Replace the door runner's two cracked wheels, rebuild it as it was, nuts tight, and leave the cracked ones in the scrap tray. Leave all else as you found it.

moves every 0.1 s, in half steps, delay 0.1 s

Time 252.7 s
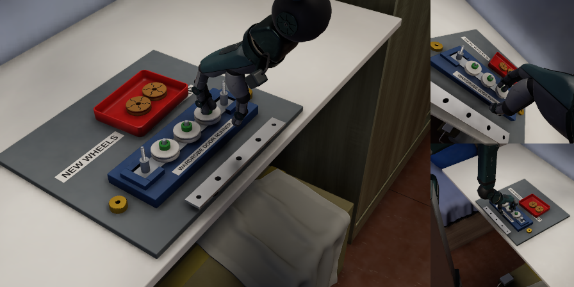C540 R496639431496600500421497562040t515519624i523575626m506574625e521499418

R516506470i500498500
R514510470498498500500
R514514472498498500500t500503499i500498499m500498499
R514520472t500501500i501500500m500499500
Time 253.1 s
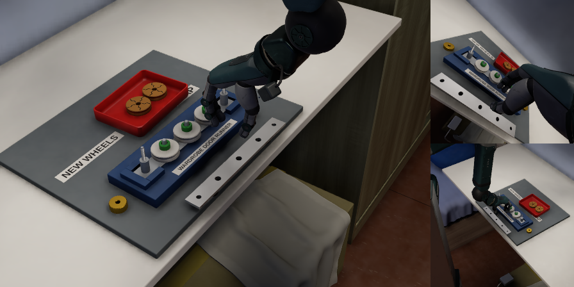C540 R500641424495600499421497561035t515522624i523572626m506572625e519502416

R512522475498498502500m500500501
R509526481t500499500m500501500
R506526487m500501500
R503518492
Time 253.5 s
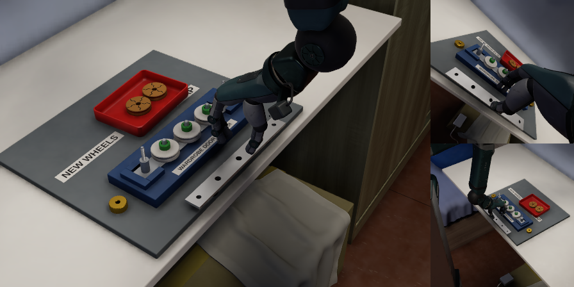C540 R502645420494600498420497560034t515523624i524572626m506571625e517508415

hold
hold
hold
R500508500
R500516500
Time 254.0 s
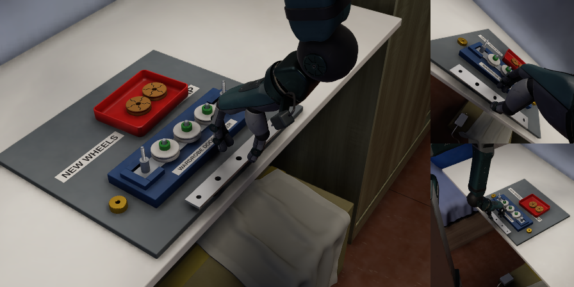C540 R502647419494600498420497560035t515522624i524572626m506572625e517509414

R500520500
R500518500
R500516500
R502512500
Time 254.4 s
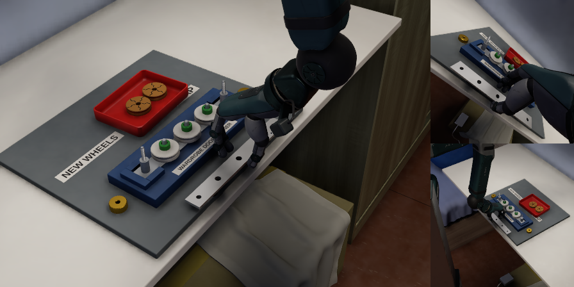C540 R502650419494600498420497560035t515522624i524572626m506572625e517512415

hold
R500500500
Rt500504500i500496500m500496500
Ri499497500m500498500
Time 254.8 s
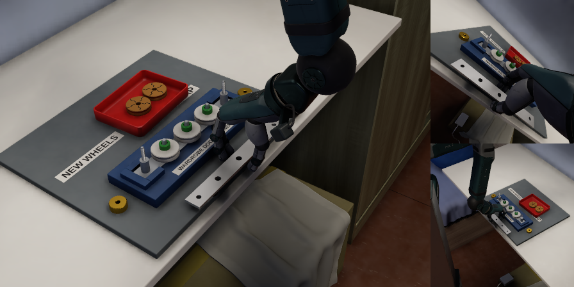C540 R502652419494600498420497560035t515522624i524572626m506572625e517514415

Ri500496500m500496500
Rt500504499i499497499m500498499
Rt500503500i500495500m500496500
Rt500498500i500495500m500495500
Rt500499500i501500500m500501500
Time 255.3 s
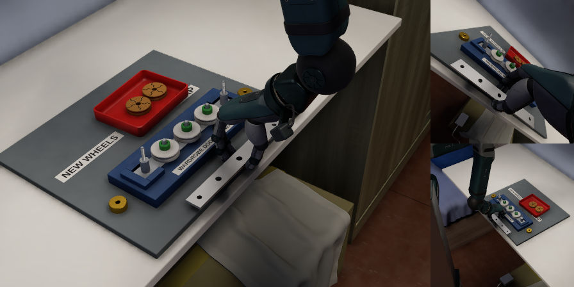C540 R502652419494600498420497560026t515527624i524567625m506568625e517514415

Rt500506499i500499499m500499499
Rt501514497i499497498m500498498
Rt501516496i499494498m500494498
Rt501513497
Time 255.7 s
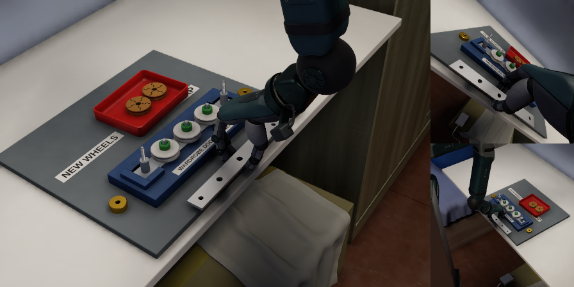C540 R502652419494600498420497560025t515527624i524567625m506567625e517514415

R500494500t501513497i499492499m500493498
R500488500
R500482500i499492498
R500480500
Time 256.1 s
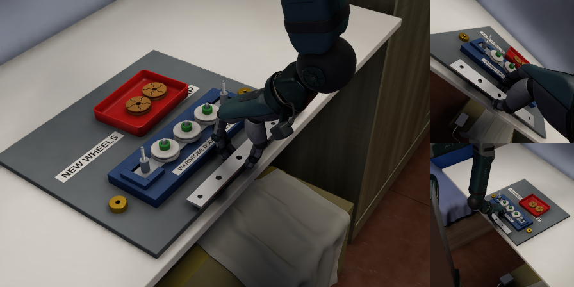C540 R502650419494600498420497560023t515528624i524566626m507566625e517512415

R500486500
hold
hold
Rt502514496i499494498
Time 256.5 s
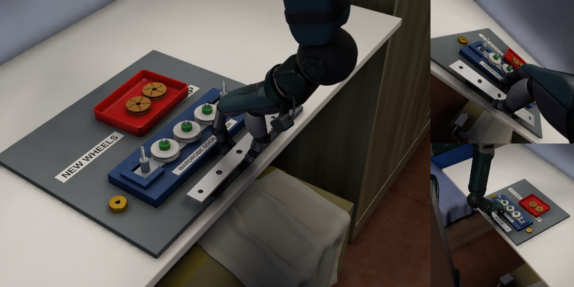C540 R502648419494600498420497560023t515528624i524565625m507566625e517510415

R500496500
R495478503
R487460508
R473448516500502502500
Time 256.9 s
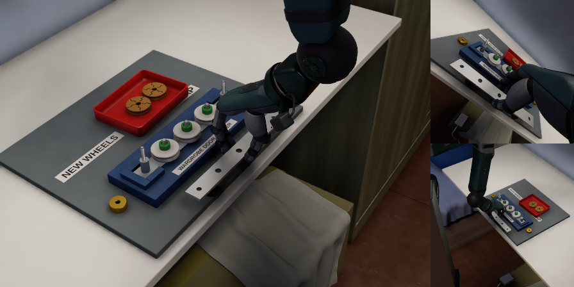C540 R502647419494600498420497560023t516528624i524566625m507566625e517508415

R460446523
R449452529
R443460534498502500500
R438474538
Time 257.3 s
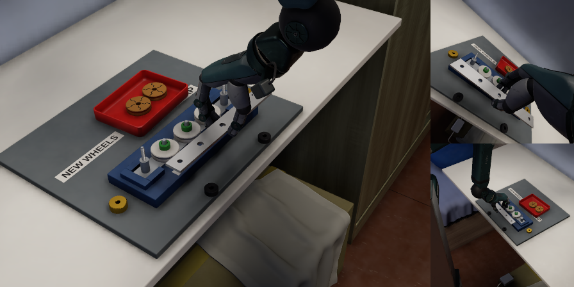C540 R493635424493600497421496561023t516528624i524566625m507566625e519495413

R440486536
R454502528500500502500
R469512518
R486510510
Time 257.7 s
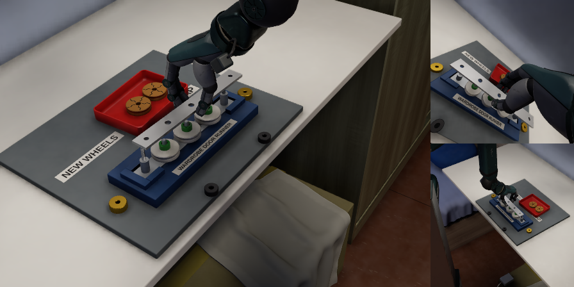C540 R483633431493600497421497561023t516528624i524566625m507566625e519494413

R495502503
hold
hold
hold
